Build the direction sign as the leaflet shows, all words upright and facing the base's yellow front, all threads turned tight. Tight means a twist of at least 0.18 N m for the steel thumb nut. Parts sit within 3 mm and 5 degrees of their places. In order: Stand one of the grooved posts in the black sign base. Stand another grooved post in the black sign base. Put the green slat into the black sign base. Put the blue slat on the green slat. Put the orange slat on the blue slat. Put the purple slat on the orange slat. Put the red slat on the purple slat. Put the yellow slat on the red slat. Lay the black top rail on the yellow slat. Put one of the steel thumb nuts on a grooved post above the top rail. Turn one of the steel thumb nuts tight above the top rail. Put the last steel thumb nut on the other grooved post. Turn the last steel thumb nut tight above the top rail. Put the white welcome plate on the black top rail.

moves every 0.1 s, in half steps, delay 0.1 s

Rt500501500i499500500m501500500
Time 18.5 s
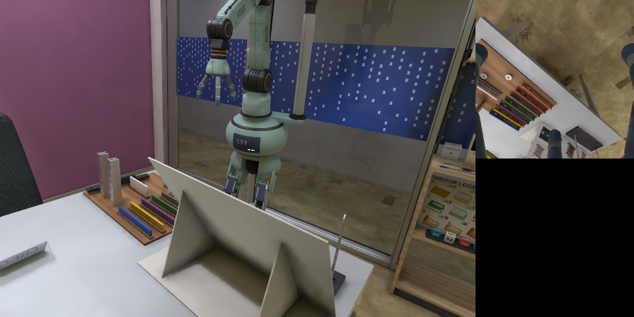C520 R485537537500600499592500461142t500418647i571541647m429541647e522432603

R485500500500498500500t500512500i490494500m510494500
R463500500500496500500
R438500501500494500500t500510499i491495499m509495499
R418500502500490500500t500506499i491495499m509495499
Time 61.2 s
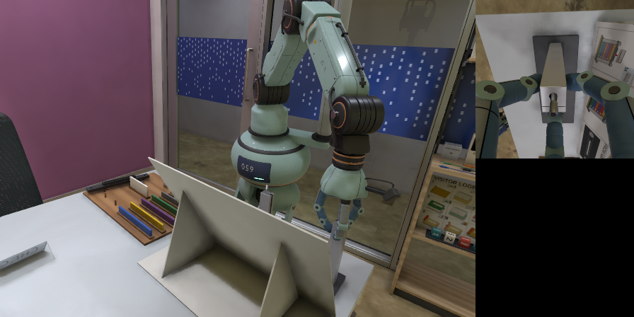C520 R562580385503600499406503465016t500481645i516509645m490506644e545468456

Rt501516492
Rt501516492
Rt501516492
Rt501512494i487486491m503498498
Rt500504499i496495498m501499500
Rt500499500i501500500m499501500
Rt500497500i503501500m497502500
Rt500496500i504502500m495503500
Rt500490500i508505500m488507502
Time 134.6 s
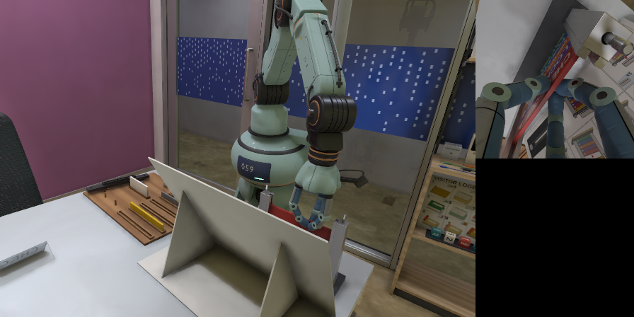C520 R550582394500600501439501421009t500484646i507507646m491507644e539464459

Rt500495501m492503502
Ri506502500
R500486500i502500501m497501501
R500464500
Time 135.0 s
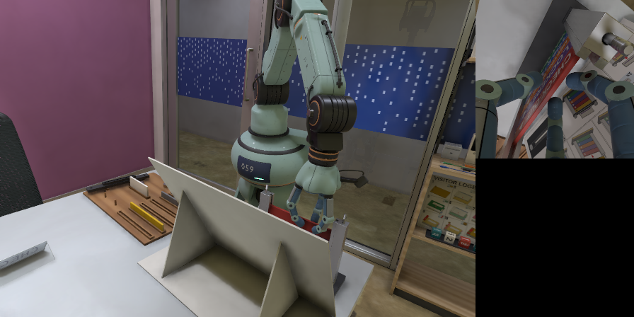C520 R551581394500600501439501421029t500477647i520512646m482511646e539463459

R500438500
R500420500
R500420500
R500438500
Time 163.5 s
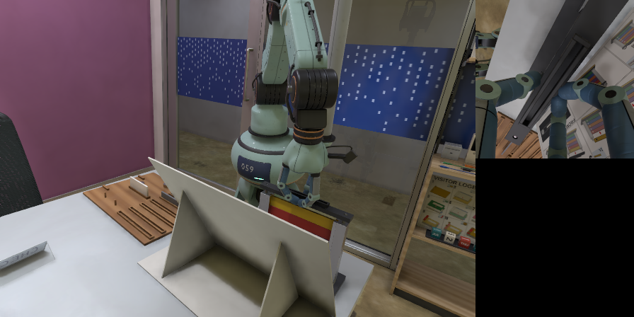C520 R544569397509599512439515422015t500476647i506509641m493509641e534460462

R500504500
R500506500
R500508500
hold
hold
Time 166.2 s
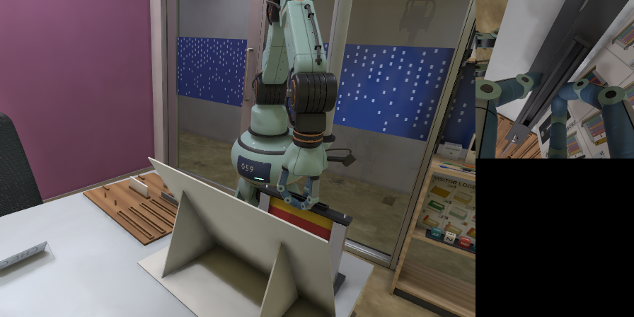C520 R544571397509599512439515422015t500476647i506510641m494510641e534461461

R498508501
R498508501
hold
hold
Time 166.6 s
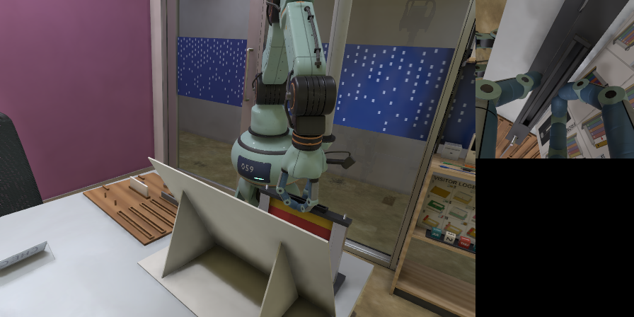C520 R544573397509599512439515422015t500476647i506510641m494510641e534462461

R500502500t500520490i490491493m510491493
Rt500514493i497494497m503494497
Rt500502498i510502503m491502503
Rt500494500i518507505m482507505
Rt500493500i520508505m480508505
Rt500494500i517504503m483504503
Rt500498500i507501501m493501501
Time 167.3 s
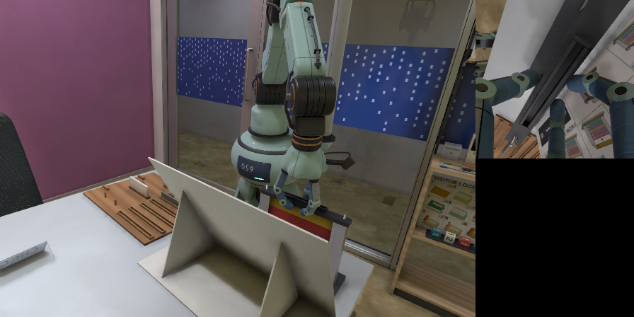C520 R544573397509599512439515422042t500470646i523516646m477516646e534462461

Ri502499500
R500496500m501499500
R500478500
R499460498
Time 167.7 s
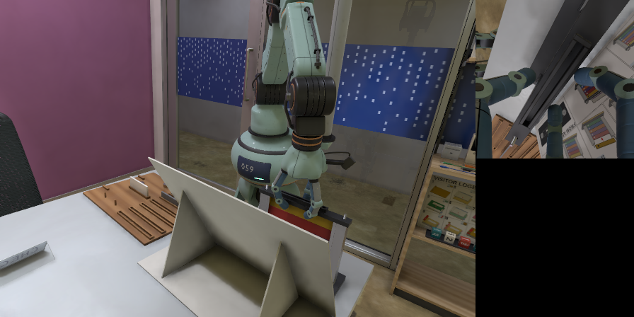C520 R544572397509599513439515422047t500469646i528516646m473516646e534461461

R499454498
R498456501t500504500i496498500m504498500
R493454506
R483452515501498502500t500501500i499499500m501500500
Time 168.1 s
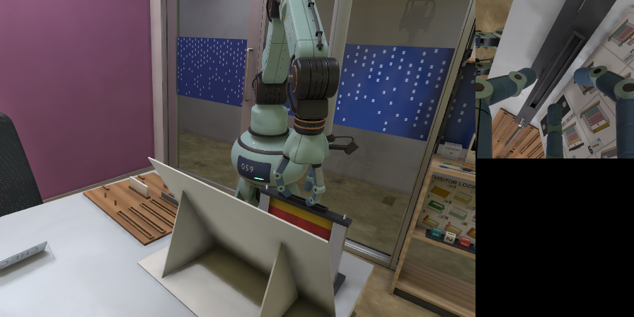C520 R544562397509599512439515422043t500471646i526515646m475515646e533457465

R454462536499498502500t500506498i493496498m507496498
R428478555498498501500t500501500i500499500m500500501
R416490565498496501500t500505499i494496498m506496498
R414496565t500498501i502501501m498501501
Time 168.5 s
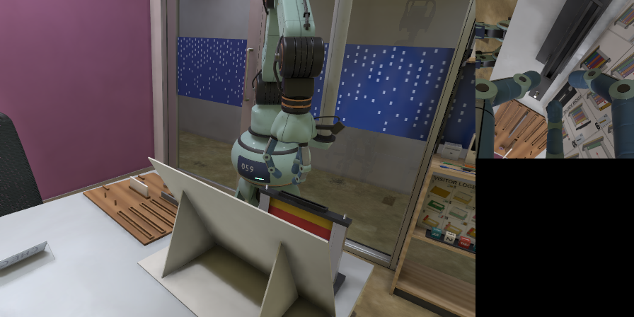C520 R532555406508599511440513421035t500474646i522512646m478513646e528448476

R414500565499498502500
R415500567499498502500
R415498567501496502500
R413498568501496502500
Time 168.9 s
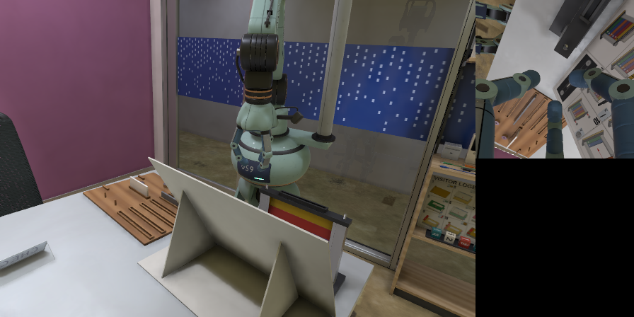C520 R514555421507599509442511420037t500473646i523513646m477513646e522443486

R414500565499498502500
R415500567499498502500
R415500567
R414500565501498502500
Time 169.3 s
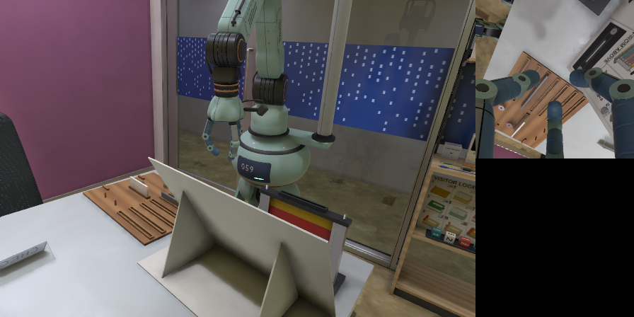C520 R495555436506600508443510418038t500473646i523513646m477513647e518439494

R414498564499496502500
R413498566
R413500568499498502500
R414500565499496504500
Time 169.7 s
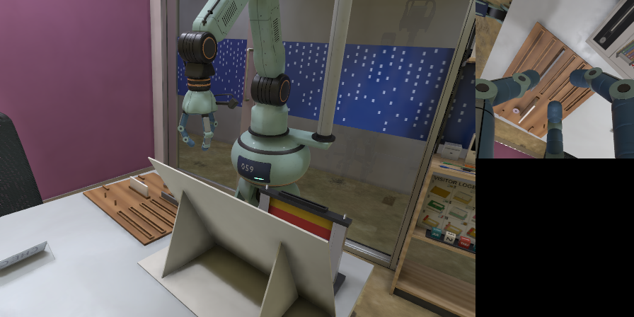C520 R476555450505600507445508417038t500473646i523513646m477513647e514438500

R413500566
R413500566501498502500
R413500566499498502500
R413500566499496502500
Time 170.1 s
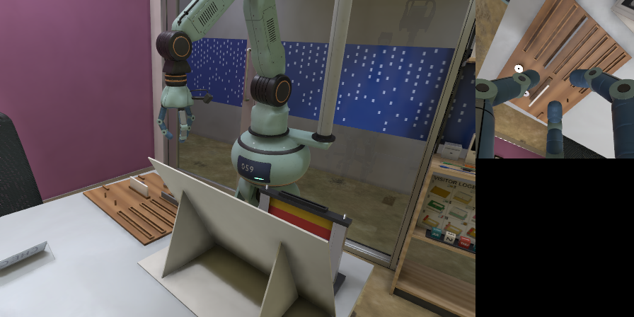C520 R457555465504600505446507416038t500473646i523513646m477513647e508439503

R414500565
R413500566501498502500
R412502564499498502500
R412510564499496502500
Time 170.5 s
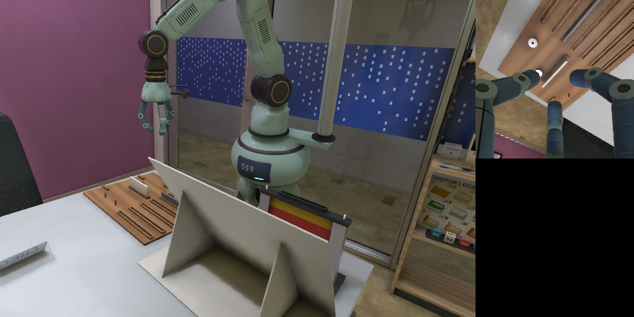C520 R439555479503600504448505415038t500473646i523513646m477513647e499441506

R421530559499496502500
R432554552
R454582536499498504500
R476600517499496504500
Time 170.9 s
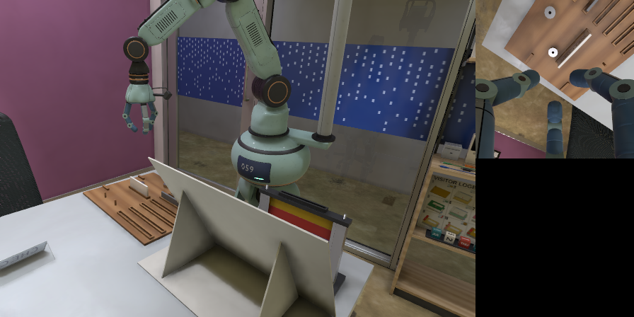C520 R423563492502600503450503414038t500473646i523513646m477513647e486448507

R491606505499496502500
R498608501499498502500
R500606500499498502500
R500598500497498503500
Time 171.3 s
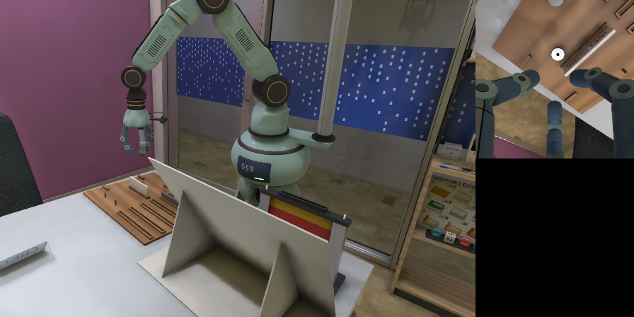C520 R421586493501600502452502412038t500473646i523513646m477513647e474459504

R502576499
R502552499499498502500
R500526500
hold
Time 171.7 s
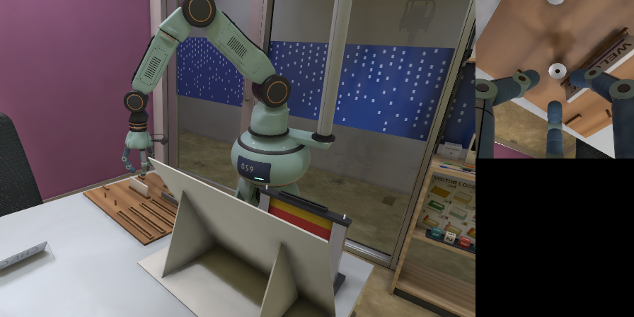C520 R421601493500600500453500412038t500473646i523513646m477513647e468466502

hold
hold
R499516496
R498532494499500498500
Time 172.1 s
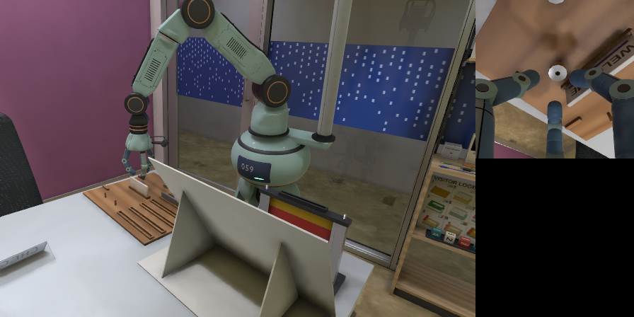C520 R421602493499600500453500412038t500473646i523513646m477513647e467467502

R496536495
R497532497
R499528498
R502526499
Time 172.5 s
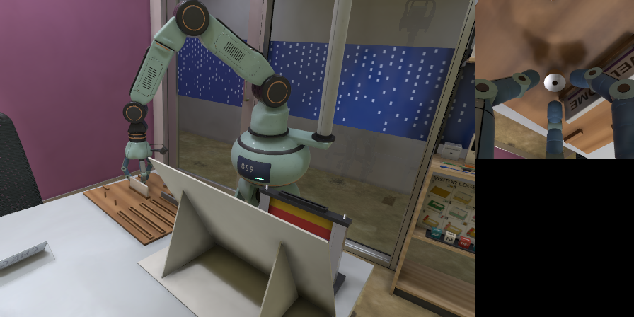C520 R420610492500600500453500412038t500473646i523513646m477513647e464473501

R500516500
hold
hold
Rt500505500i496498500m504500501
hold
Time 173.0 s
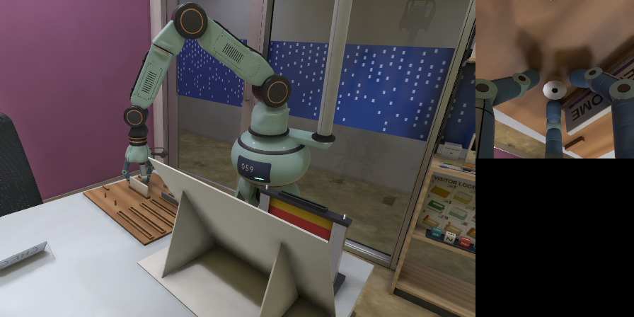C520 R420612492500600500453500412035t500474646i523513646m478511646e463474500

Rt500505500i496498500m504499500
Rt500505500i496498500m505498500
Rt500505500i496498500m505498500
Rt500505500i496498500m505498500
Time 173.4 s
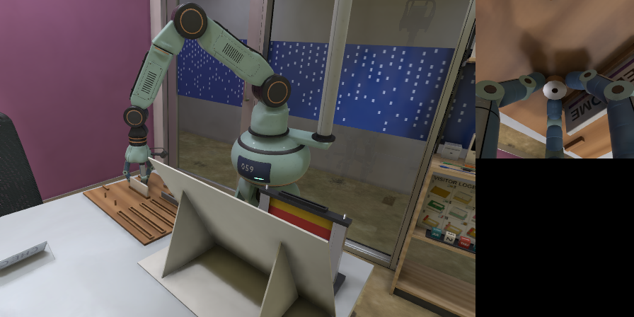C520 R420612492500600500453500412023t500481647i518510647m484509647e463474500

Rt500501500i496497500m505497500
Rt500504498i495497497m506497497
Rt500512494i486492492m515492491
Rt500519490i478487485m522487484
Rt500519490i476487485m523487484
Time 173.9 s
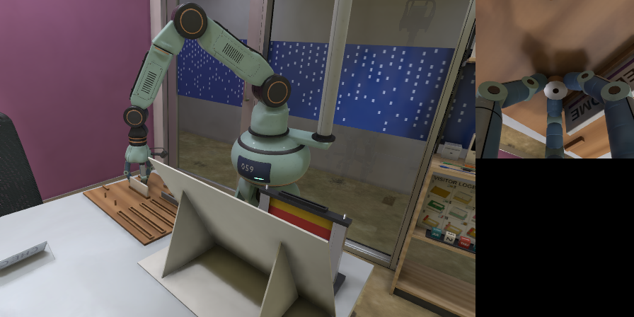C520 R420612492500600500453500412019t500483646i517509646m486508646e463474500

Rm522488485
Rm522489486
Rt500517491
Ri477486485
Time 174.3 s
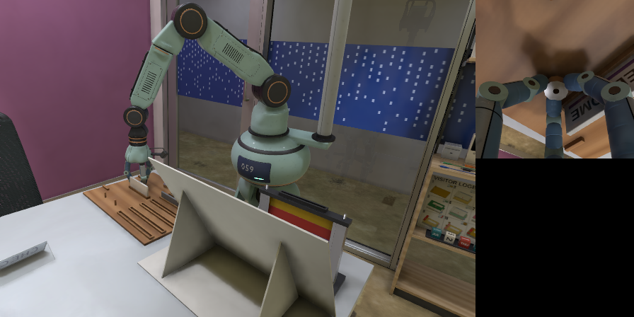C520 R420612492500600500453500412018t500484646i516510646m486507646e463474500

R500498500
R500486500
R500474500
R500470500
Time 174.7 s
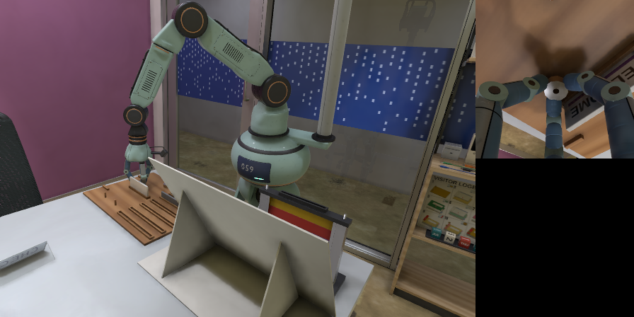C520 R420609492500600500453500412018t500484646i516509646m486507646e464472501

R500474500
R500486500m522490486
hold
hold
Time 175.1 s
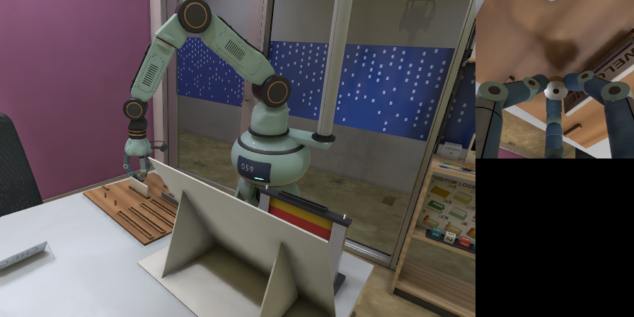C520 R420605492500600500453500412018t500484646i516509646m486507646e466470501

R500482500500492500500
R500462500500482500500
R500444500500474500500
R500430500500466500500
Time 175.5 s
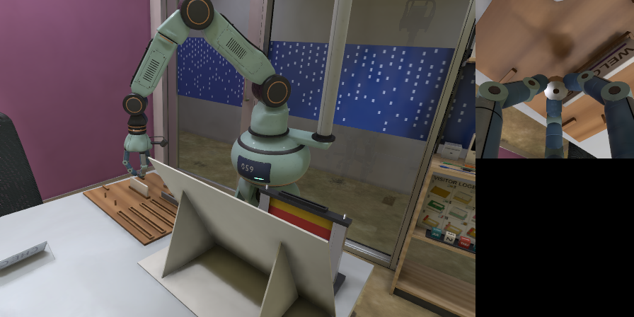C520 R420598492500600500464500407018t500484646i516509646m486507646e469465502

R500422500500462500500
R500422500499464498500i477485485m523491486
R498424501499464498500
R498422499502462499500
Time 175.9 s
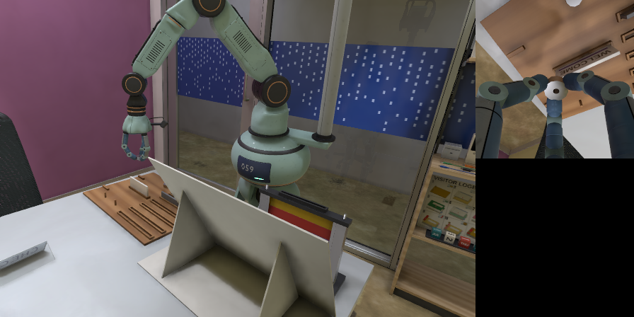C520 R420581492500600500491500400018t500484646i517509646m487508646e478455505

R499424498502462499500
R501426498499462498500
R507434496499464498500
R514442490500464500500
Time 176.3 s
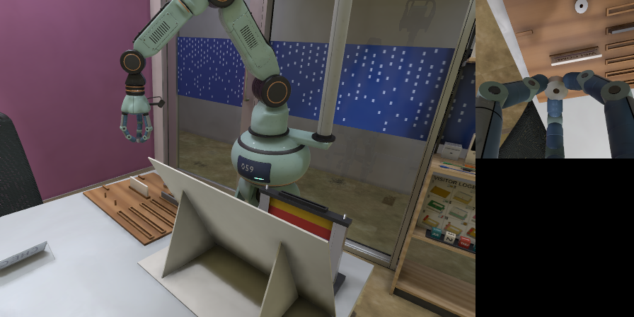C520 R421565492500600500519500402018t500484646i517509646m487508646e486448508

R522450483500462500500
R530458479500462500500
R538468473499464498500i477487486m521490487
R545476467499462498500
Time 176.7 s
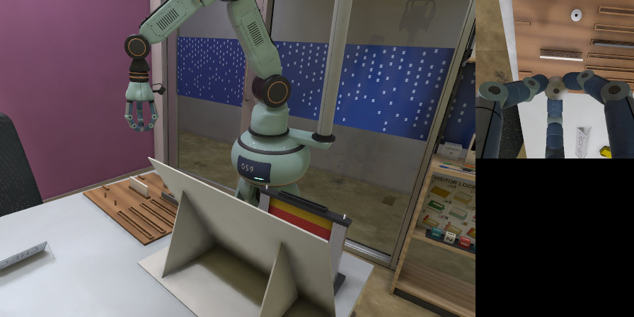C520 R427556487500600500546500411018t500484646i517509646m487508646e495443508

R554488464500462500500
R560494460500462500500i476486485
R563496457499464498500
R564498455499464498500
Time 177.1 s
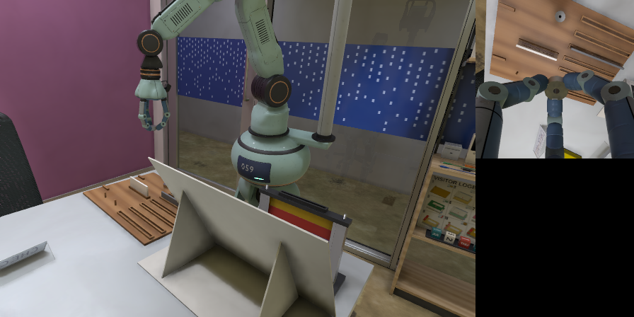C520 R440554479500600500569500428018t500484646i517509646m487508646e503439507

R564500455499462498500
R565500457500462500500
R565500457500462500500
R564498455499464498500
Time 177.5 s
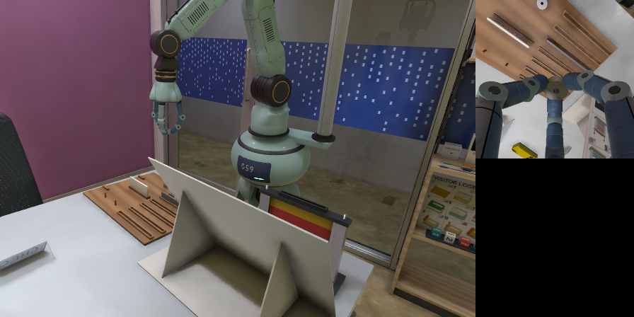C520 R454554469499600501587501450018t500484646i517509646m487508646e510437506

R564500455499464498500
R565500457499462498500
R565500457499462498500
R564500455498462499500
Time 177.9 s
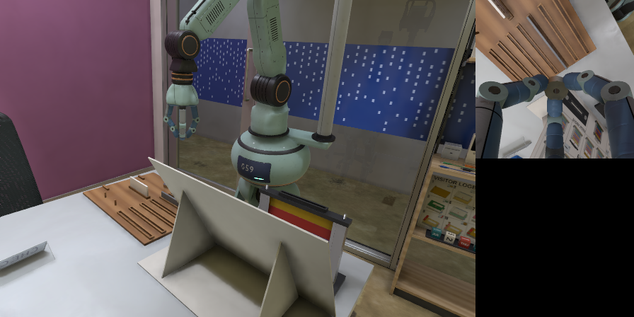C520 R468554459500600501597501476018t500484646i517509646m487508646e516436505

R562500456498462499500
R565500457499462498500
R565500457499464498500
R564500455499464498500
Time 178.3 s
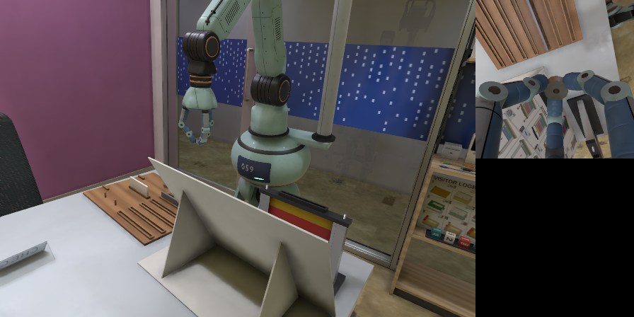C520 R482554449500600501600500504018t500484646i517509646m487508646e519436504

R564498455499462498500
R564500455499462498500
R563500457498462499500t501517490i476487484
R563500457498464499500
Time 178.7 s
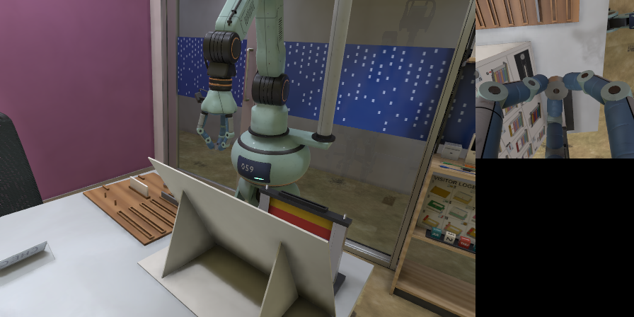C520 R496554440500600501595500532018t500484646i517509646m487508646e522436501

R564498455499464498500
R564500455499462498500t501517492i476486485
R564500455499462498500
R563500457499464498500
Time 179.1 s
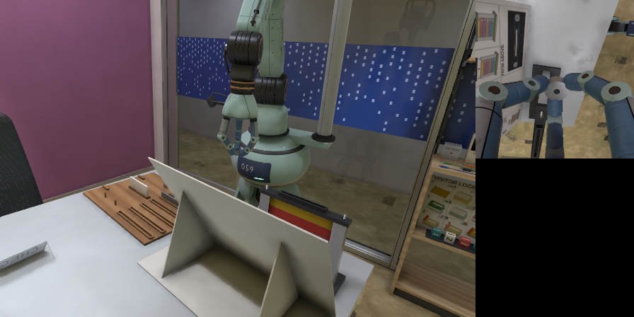C520 R510554430500600501582500558018t500484646i516510646m487508646e524438496

R563500457499462498500
R561502458499462498500
R556502462499464498500t501517491
R550504465498464499500
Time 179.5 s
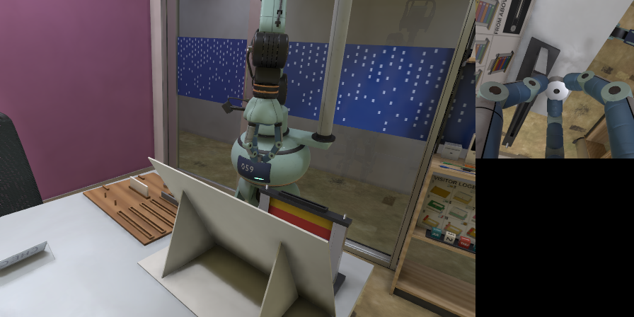C520 R523554421500600501563499578018t500484646i516510646m487508646e528440490

R549514466498464501500
R545524469500468500500
R530532479499474498500
R510532493499480498500
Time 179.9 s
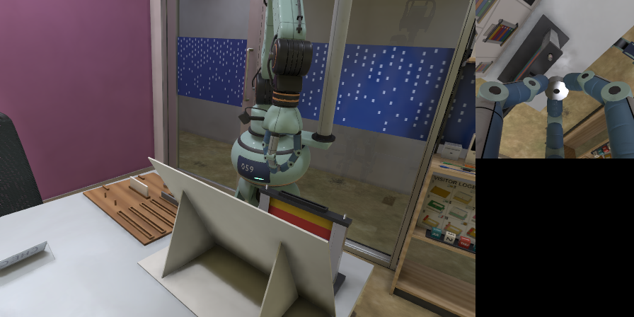C520 R532559414500600501542499591018t500484646i516509646m487508646e530444483

R501520502
hold
hold
hold
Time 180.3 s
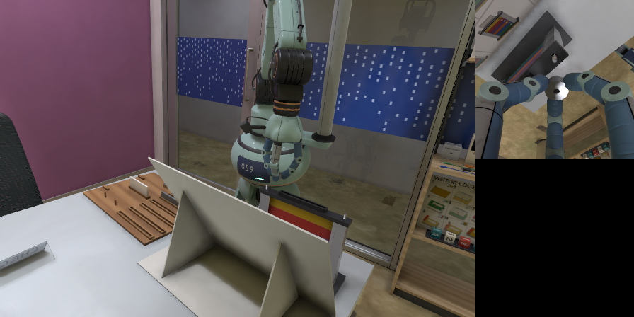C520 R532562415500600501538499592018t500484646i516509646m487508646e530444481

R482502497498496501500
R467506493498494501500
R471512494
R484514494500498500500
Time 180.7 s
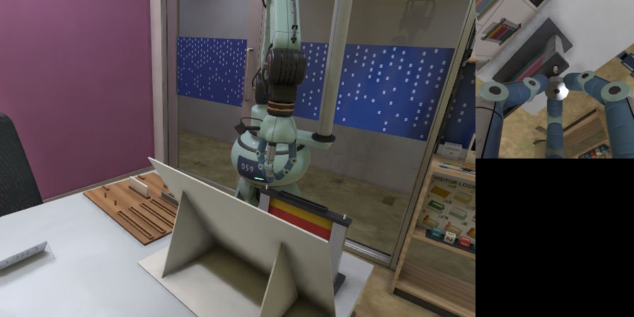C520 R527563414500600500536500593018t500484646i516509646m487508646e529445480

R493510498t501517491i476486484m521491488
Rt501517491
Rt501517491
Rt501517491
Rt501517491
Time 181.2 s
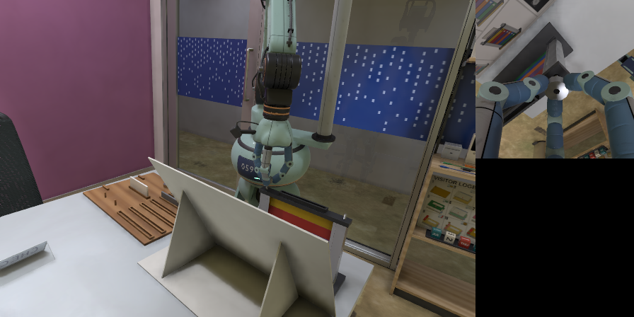C520 R526564413500600500535500594018t500484646i516510646m486508646e528446480

Rt501517491
R502502499t501517491
R502504499t501517491
R500506500t501517491
R500506500t501517491
R500508500t501517491
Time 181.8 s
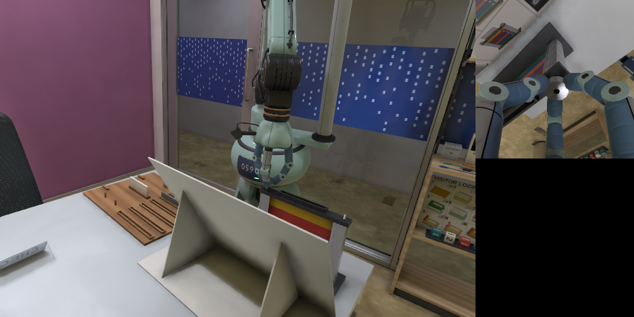C520 R527565413500600500535500594018t500484646i516510646m486508646e528446479

R500508500t501517491
R500508500t501516491
R500506500t501516491i475486484
R500506500t501516491
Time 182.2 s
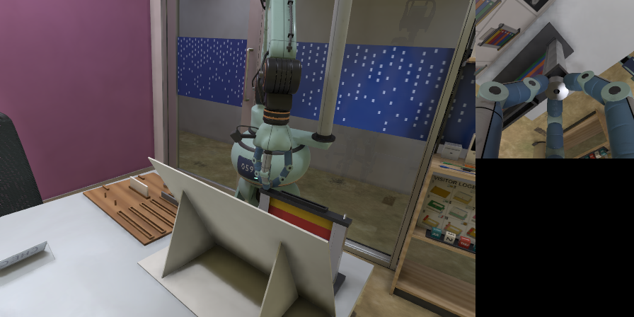C520 R527567413500600500535500594018t500484646i516510646m486508646e528447478

Rt501516491i476486484
Rt501516492
Rt501516492
Rt501516492
R500500500500508500500t501517491i474484482m522490487
R500500500500546500500t501518490i473484480m523489485
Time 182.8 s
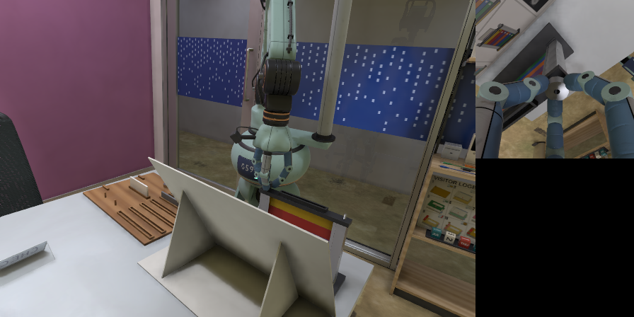C520 R527567413500600500537500593018t500484646i516510646m487508646e528447478

R500502500500586500500t501518490i473484481
R500500500500604500500t501518490
R502500499500608500500t501518490i473485482
R502500499500610500500t501518490
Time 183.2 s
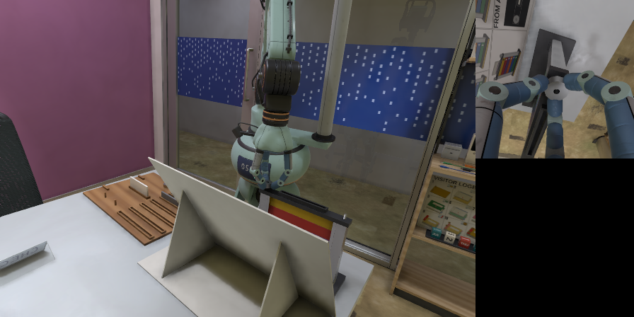C520 R526568413500600500589500546018t500484646i517509646m487508646e528447478

R502500499500608500500t501518490m523490486
R502500499500608500500t501518490
R504500499500610500500t502519490
R504500499500610500500t502519490i472486481m522490486
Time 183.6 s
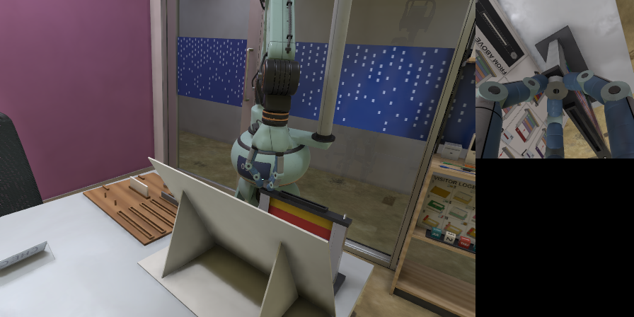C520 R526568413500600500594500467018t500483646i517509646m487507646e528447478

R504500499500608500500t502519490i471485480
R504500499500608500500t502519490
R506500498500608500500t502519489i472485480
R505500496500610500500t502519490i473485481
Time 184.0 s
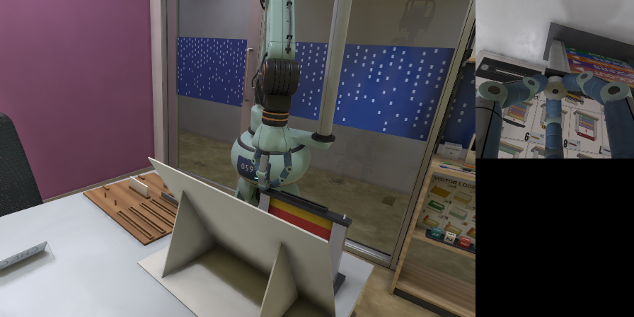C520 R526568414500600500541500409018t500483646i515509645m486506646e528447478

R503500497500608500500t501520489i473485480
R503500497498608501500t501520489m524492486
R503500497498608501500t501520489i474484481
R503500495498608501500t501519489
